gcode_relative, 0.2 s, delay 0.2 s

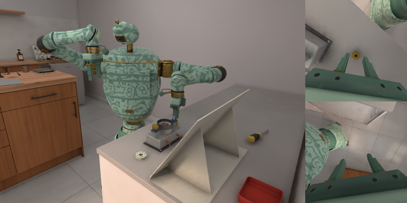R 386 -131 249, -1 0 -100, 99 -17 -1, 65. L 379 301 41, 1 0 -100, -97 22 -1, 42. Base. Camera 1313 250 447, -94 -8 -32, -9 100 2

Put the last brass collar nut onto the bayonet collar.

T2 G91 G1 X0.4 Y0.3 Z-5.9
